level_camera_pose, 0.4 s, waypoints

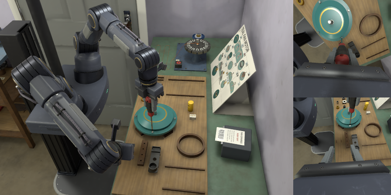R -129 746 594, 12 71 70, 99 0 -16, 50. L -34 748 798, 0 100 0, 70 0 -71, 33. Base. Camera 958, -4 66 75, 100 6 0
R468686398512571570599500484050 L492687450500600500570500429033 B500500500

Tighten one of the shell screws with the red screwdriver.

L492690450500600500597500475000
